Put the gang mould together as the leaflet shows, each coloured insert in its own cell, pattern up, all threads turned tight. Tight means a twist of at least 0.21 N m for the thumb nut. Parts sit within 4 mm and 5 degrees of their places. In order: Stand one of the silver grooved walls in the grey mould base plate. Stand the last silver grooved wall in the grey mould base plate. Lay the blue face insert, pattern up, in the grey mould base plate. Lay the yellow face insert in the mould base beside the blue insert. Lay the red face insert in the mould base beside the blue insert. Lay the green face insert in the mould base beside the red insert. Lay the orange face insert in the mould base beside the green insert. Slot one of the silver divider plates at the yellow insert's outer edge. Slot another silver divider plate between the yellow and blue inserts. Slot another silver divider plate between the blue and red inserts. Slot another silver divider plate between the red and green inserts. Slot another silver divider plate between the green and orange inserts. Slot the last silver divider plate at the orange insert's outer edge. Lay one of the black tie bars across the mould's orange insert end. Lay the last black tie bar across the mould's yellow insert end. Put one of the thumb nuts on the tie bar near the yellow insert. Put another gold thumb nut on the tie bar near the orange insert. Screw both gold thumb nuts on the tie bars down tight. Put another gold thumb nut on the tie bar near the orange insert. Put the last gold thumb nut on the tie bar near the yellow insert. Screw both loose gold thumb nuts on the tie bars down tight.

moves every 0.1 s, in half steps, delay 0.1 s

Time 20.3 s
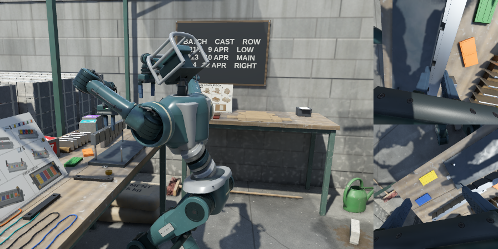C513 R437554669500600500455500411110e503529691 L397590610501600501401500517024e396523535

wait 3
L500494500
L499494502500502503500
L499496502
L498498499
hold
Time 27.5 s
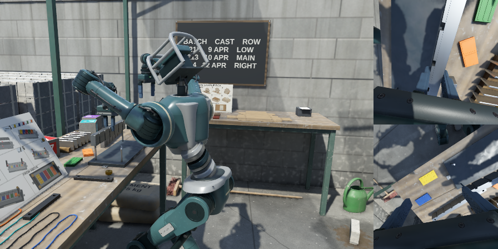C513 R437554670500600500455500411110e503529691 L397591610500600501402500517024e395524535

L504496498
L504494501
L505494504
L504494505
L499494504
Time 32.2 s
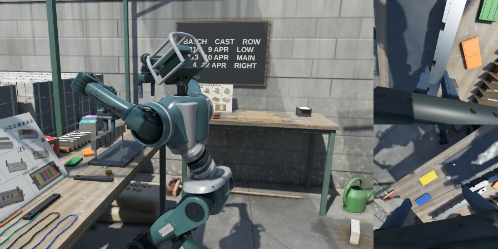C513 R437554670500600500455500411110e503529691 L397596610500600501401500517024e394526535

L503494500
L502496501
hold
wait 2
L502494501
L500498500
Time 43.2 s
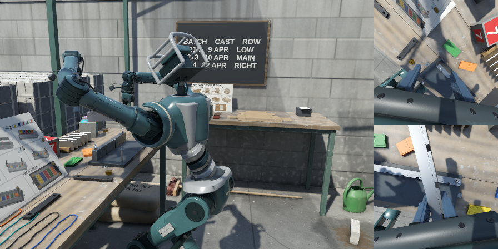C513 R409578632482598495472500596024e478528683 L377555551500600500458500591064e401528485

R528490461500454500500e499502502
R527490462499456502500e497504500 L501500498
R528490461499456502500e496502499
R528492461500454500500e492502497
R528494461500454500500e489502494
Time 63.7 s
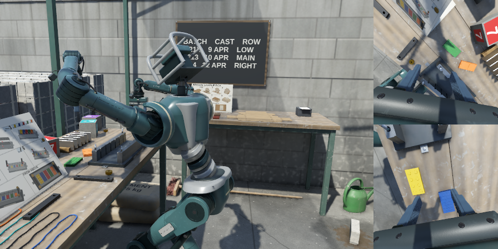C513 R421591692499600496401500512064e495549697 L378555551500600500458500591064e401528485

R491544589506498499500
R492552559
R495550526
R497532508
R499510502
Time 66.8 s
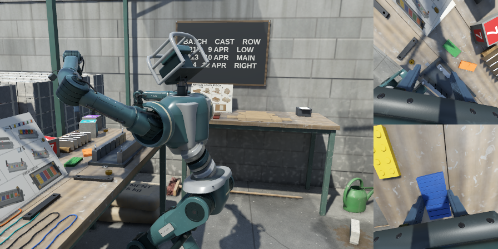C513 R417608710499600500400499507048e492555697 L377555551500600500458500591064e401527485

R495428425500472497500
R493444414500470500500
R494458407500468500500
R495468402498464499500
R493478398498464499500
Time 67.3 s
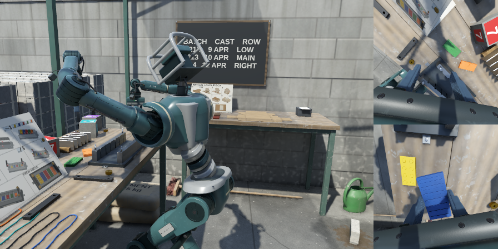C513 R416590689500600501402500482048e490547695 L378555551500600500458500591064e401528485

R492486400500464500500
R492492400500464500500
R493496401498464499500e465486483
R493500398498464499500e460486479
R492500400499464502500e457490477
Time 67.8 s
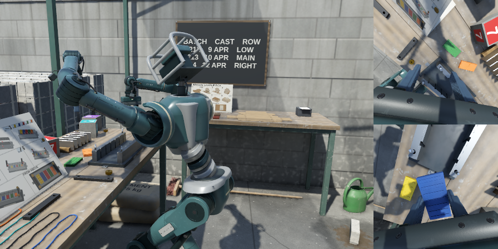C513 R414586662500600500414501449048e482544691 L377555551500600500458500591064e401527485

R493500398499464502500e454488472
R494500399500464500500
R493498401500464500500
R492500400498464499500
R493500398498464499500
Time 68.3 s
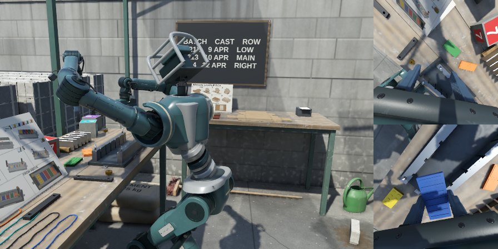C513 R413586631500600501439500421048e465540680 L377555551500600500458500591064e401527485

R493500398500464500500
R493506398500464500500
R492514400499464502500e448496440
R493530408497466500500
R495552418500470500500
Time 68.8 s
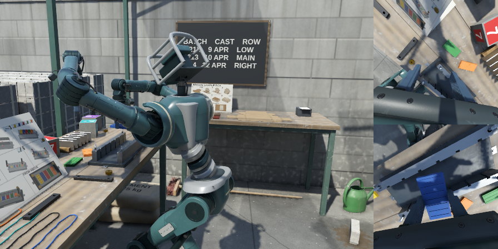C513 R411588606500600500466500406048e453539668 L377555551500600500458500591064e401527485

R495562438500478500500
R496560466499488502500
R499542489
R501520498
hold
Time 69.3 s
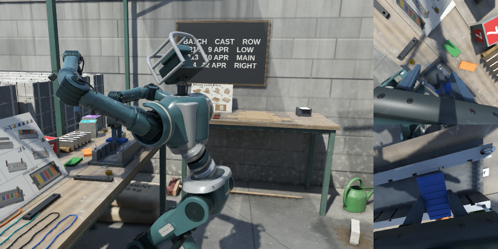C513 R410602592500600500483500401048e445546659 L377555551500600500458500591064e401527485

hold
hold
R502500501
R502504504500498500500
R501508506
R502510504498498499500
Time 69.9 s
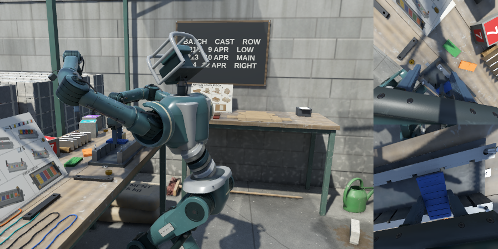C513 R410603593500600500484500401048e445547659 L377555551500600500458500591064e401527485

R502510501
R500510500
R498510499
R500500500
hold
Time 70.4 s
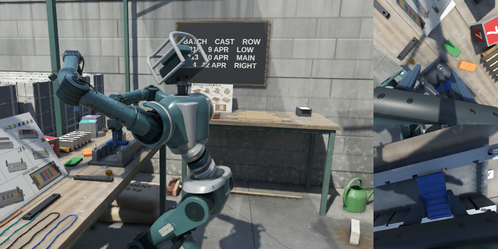C513 R411605593501600499485499401048e445548660 L378555551500600500458500591064e401527485

hold
hold
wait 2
R498502499502500501500
hold
hold
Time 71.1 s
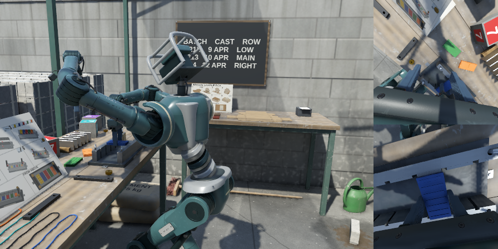C513 R410605593500600500485500401048e445548660 L378555551500600500458500591064e401527485

R500504500502502501500
hold
hold
R498496499
R498490499
R500490500
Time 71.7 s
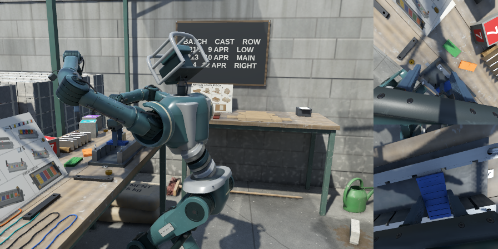C513 R410605593500600500484500401048e445548659 L377555551500600500458500591064e401527485

hold
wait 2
R500502500
R497506500
R497510500499498502500
R500512500
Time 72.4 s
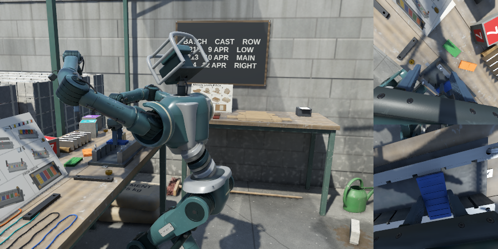C513 R410604593500600500484500401048e445547659 L377555551500600500458500591064e401527485

R500512500
R500500500500500500500
hold
hold
hold
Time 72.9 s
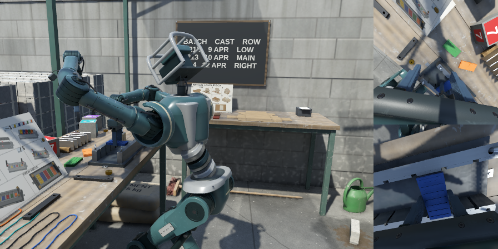C513 R410605593498600500485499401048e445548660 L377555551500600500458500591064e401527485

hold
hold
R500500500501500498500
R502502501
R502502501501502498500
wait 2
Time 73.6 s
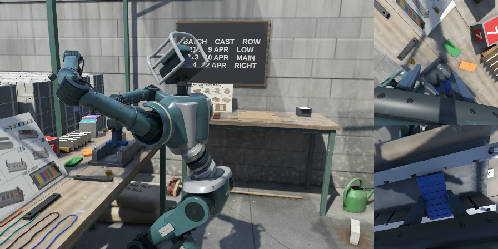C513 R410605593498600500484500401048e445548660 L377555551500600500458500591064e401527485

R502496501
R502490501
hold
R498496499
hold
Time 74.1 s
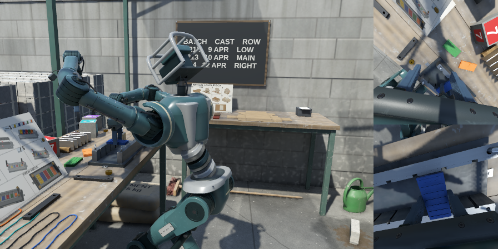C513 R410604593499600500484500401048e445547660 L377555551500600500458500591064e401527485

hold
R500500500
R500504500
R502508501
R502510501
R500512500498500499500
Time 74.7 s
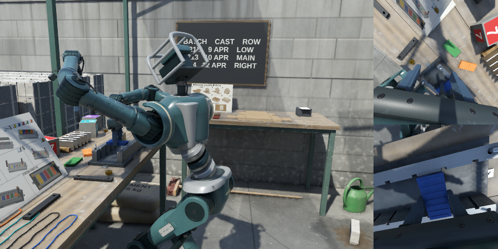C513 R410605593499600500484500401048e445548660 L377555551500600500458500591064e401527485

R500512500
R500510500
R500510500
R500510500
R500510500
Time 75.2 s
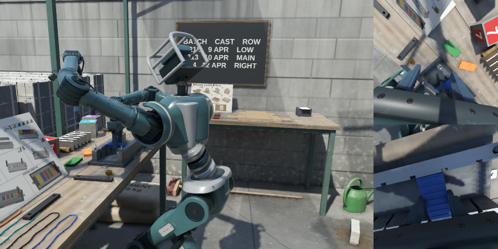C513 R410608593500600500484500401048e445549660 L377555551500600500458500591064e401527485

R500510500
R500510500
R500510500
R500510500
R500510500
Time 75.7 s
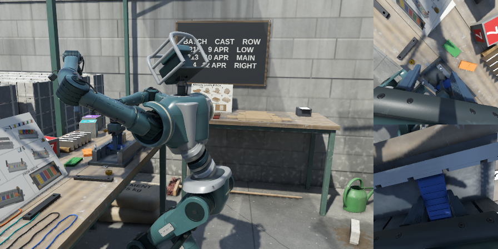C513 R410611593500600500484500401048e445551660 L377555551500600500458500591064e401527485

R500512500
R500512500
R500510500
R501510498
R501510498
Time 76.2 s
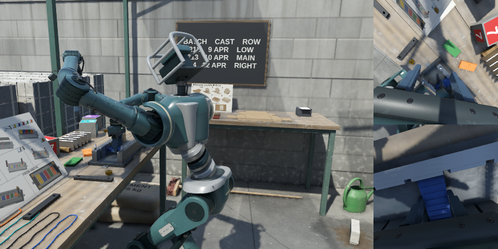C513 R410615593500600500484500401048e444553660 L377555551500600500458500591064e401527485

R500510500
R500510500
R500510500
R500510500
R500510500
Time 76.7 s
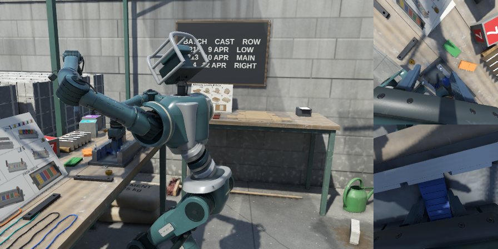C513 R410617593500600500484500401048e444554660 L377555551500600500458500591064e401527485

R500510500
R500510500
R500500500
hold
hold
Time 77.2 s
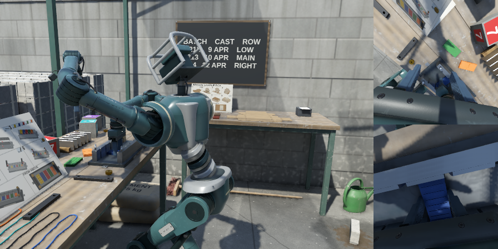C513 R410618593500600500484500401048e444555660 L377555551500600500458500591064e401527485

hold
hold
hold
R500500500500500500514
hold
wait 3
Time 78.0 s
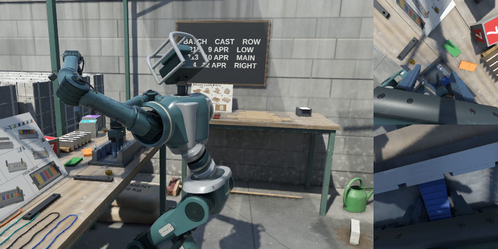C513 R410618593500600500484499401062e444555660 L377555551500600500458500591064e401527485

hold
R500486500
R500462500
R500442500
R500432500
R504428511501504498500
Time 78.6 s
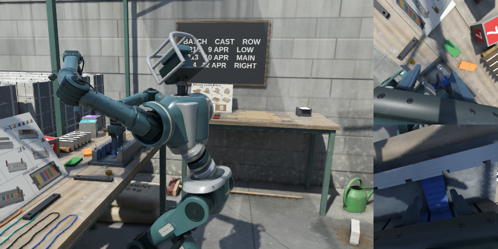C513 R410611593500600499484499401062e445551660 L377555551500600500458500591064e401527485

R511426531501514498500
R518434555502528501500
R524454577502540501500
R530476589500546500500
R532490596500548500500e569492571
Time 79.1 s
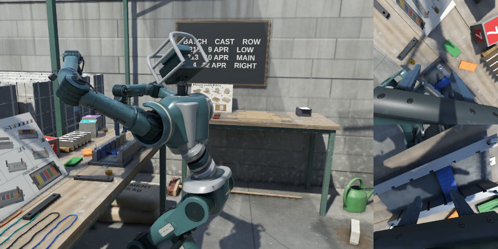C513 R414593604499600501465500406062e452543668 L377555551500600500458500591064e401527485

R532496596500548500500e573496566
R534498597500550500500e576502562
R534498597500550500500e578508556
R532498596501548498500e579508548
R532498596501548498500e579508541
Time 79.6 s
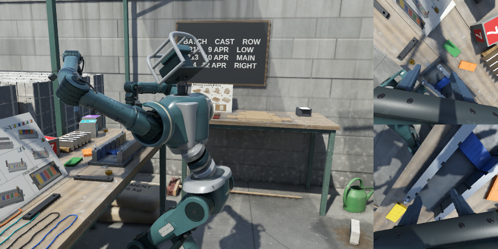C513 R423591630499600500426499432062e473543687 L377555551500600500458500591064e401527485

R532498596500550500500
R534498597500550500500
R532498596501548498500
R532500596501548498500
R532504596502548501500
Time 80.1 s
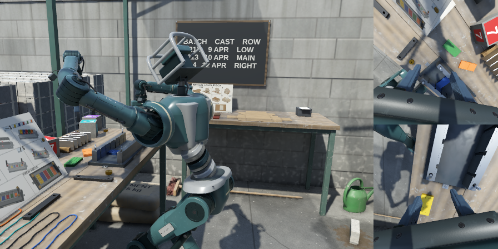C513 R432591657500600500404500473062e495546696 L378555551500600500458500591064e401527485

R531516590502546501500e565516510
R529534583501544498500
R521546564501534498500
R512552537500518500500
R503540515
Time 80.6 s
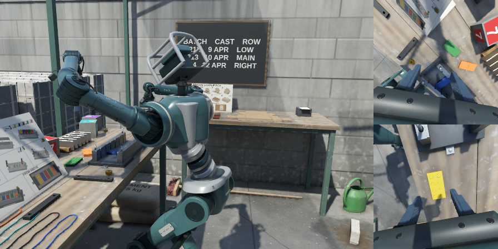C513 R439597680500600500401500514062e511552699 L377555551500600500458500591064e401527485

R502520504
hold
hold
R498500499500502500500
hold
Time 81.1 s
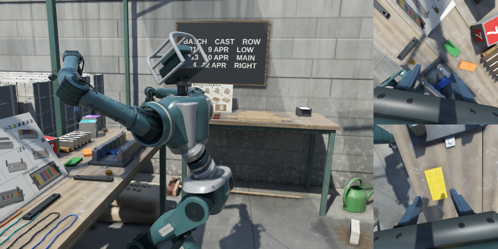C513 R440603682500600500401500516062e513554699 L377555551500600500458500591064e401527485

hold
R497524500500498500500
R496548502
R497562500
R498564499
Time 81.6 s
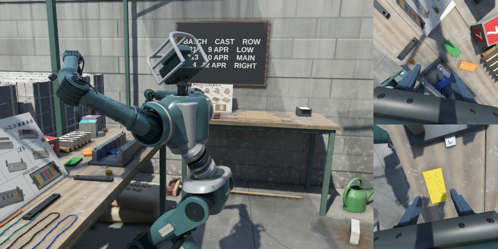C513 R439610682500600500401500516062e512557700 L377555551500600500458500591064e401527485

R500550500
R500534500
R500526500
R500522500
R500512500
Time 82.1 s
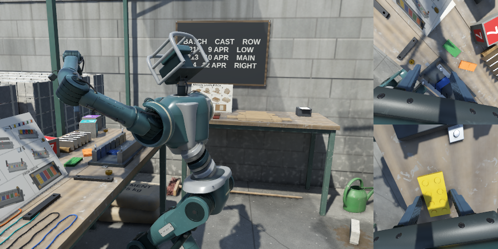C513 R439621682500600500401500516062e512560700 L377555551500600500458500591064e401527485

R500504500
hold
hold
R500502500500500500460
R500502500500500500460
R500502500500500500460
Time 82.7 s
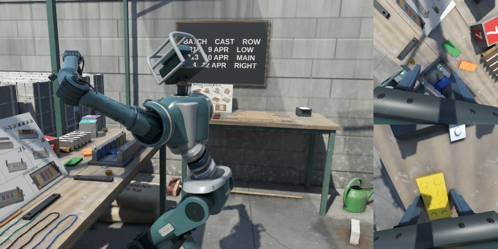C513 R439622682500600500401500516057e512560700 L377555551500600500458500591064e401527485

R500502500500500500460
R500502500500500500490
R500502500500500500490
R500486500500500500490e498488499
R498460499
R494430498
